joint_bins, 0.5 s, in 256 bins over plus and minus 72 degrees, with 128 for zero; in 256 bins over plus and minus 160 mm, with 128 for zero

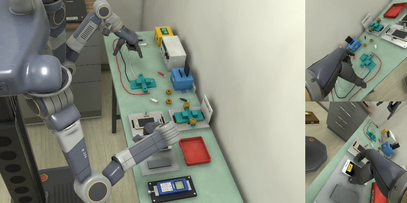R joints 55 38 -79 86 73 -80 -71, 418 -122 885, 0 1 -100, -6 100 1, 62, tips 15 9 125, 23 86 125, 6 87 125, -10 40 65, -22 39 59. L joints 51 13 -27 125 29 -104 -23, 394 271 1022, 0 0 -100, -97 26 0, 72, tips 15 12 123, 15 -105 124, 6 -43 75, -10 -40 66, -21 -39 59. Torso joints 675. Base. Camera 154 -872 1957, 22 66 -72, 97 -22 9

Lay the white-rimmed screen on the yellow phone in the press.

128 127 127 126 127 130 126 162 128 129 128 128 125 128 128 125 129 128 128 129 128 128 129 128 128 128 128 128 128 128 191 128 128 128 128 128 128 128 128 128 128 128 128 128 128 128 128 128 128 128
